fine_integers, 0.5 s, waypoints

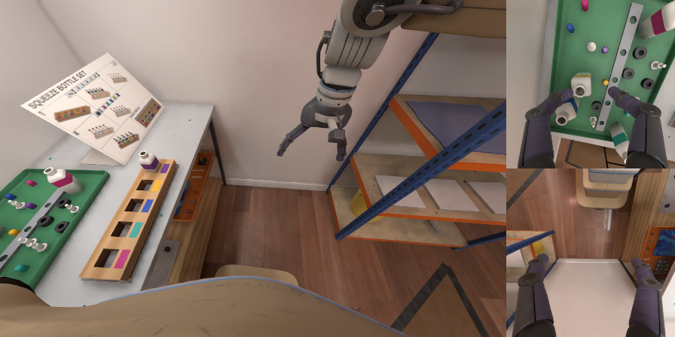R 396 -99 1067, 0 0 -100, 0 100 0, 126, tips 0 -74 146, 0 74 147. L 174 790 985, 14 4 -99, 33 -94 1, 54, tips 0 36 146, 0 -35 146. Base. Camera 94 13 1378, 61 6 -79, 11 -99 0
39626,-9899,106722,7,-31403,31,12610,0,-7440,14611,0,7365,14673,17413,79043,98494,-30747,-5285,-2229,5419,0,3550,14566,0,-3529,14644,0,0,0

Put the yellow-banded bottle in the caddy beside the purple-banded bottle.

39683,-9967,106697,-3,-31409,23,12610,0,-7436,14613,0,7360,14675,16453,80893,97943,-30645,-5268,-2285,5435,0,3571,14569,0,-3501,14651,-25,25,-7
